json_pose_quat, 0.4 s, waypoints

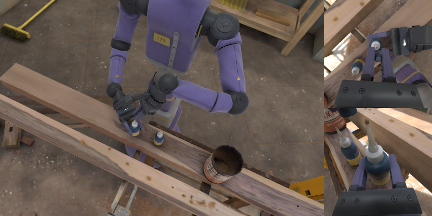R 355 13 953, 54 82 -21, 83 -55 0, 35. L 343 13 1052, 34 -37 -86, -74 -67 0, 11. Camera 693 169 1760, -50 -11 -86, -41 91 12
{"right": {"position": [0.355, 0.013, 0.953], "rotation": [0.297, -0.685, -0.369, -0.554], "gripper": 0.035}, "left": {"position": [0.343, 0.013, 1.052], "rotation": [0.106, 0.882, -0.391, 0.239], "gripper": 0.011}}

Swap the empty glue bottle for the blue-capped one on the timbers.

{"right": {"position": [0.436, -0.041, 0.988], "rotation": [0.242, -0.718, -0.299, -0.580], "gripper": 0.026}, "left": {"position": [0.327, 0.002, 0.987], "rotation": [0.108, 0.881, -0.395, 0.238], "gripper": 0.000}}
